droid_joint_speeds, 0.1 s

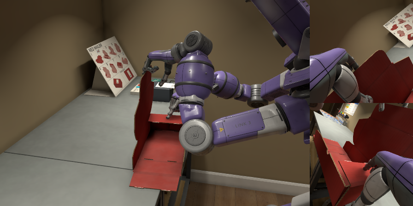R joints 72 34 -33 104 76 -63 -20, 543 -42 867, 10 35 -93, 46 82 35, 69, tips 15 -10 124, 15 104 124, 6 44 74, -10 40 66. L joints 96 21 -30 117 25 -104 36, 593 94 1073, 40 -4 -92, -91 10 -40, 39, tips 15 -10 124, 15 -84 126, 6 -44 75, -10 -40 66. Torso joints 328. Base. Camera 152 1011 1385, 40 -84 -37, -90 -43 0

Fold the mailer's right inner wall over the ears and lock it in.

[0.15, -0.13, 0.00, -0.46, 0.52, -0.17, -0.96, 0.33, -0.001, 0.028, 0.001, 0.000, 0.000, 0.000, 0.000, 0.000, 0.000, 0.000, 0.000, 0.000, 0.00, 0.00, 0.00, 0.00, 0.00, 0.00, 0.00, 0.59, 0.000, 0.000, 0.000, 0.000, 0.000, 0.000, 0.000, 0.000, 0.000, 0.000, 0.000, 0.000, 0.000, 0.000, 0.000, 0.00]
